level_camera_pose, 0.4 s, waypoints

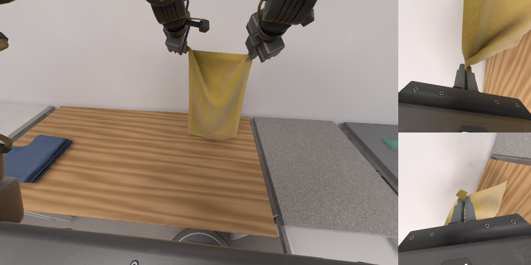R 183 158 501, 7 68 73, 43 64 -64, 4. L -57 167 592, 8 68 73, -32 71 -62, 3. Base. Head 5 48. Camera 828, 0 74 67, 100 0 0
R546539375507568573543564436004 L486542398508568573468571438003 B500500500 E500500

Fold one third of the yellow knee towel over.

R546540378508567574539566436002 L487542403508567574464571439000 E501500
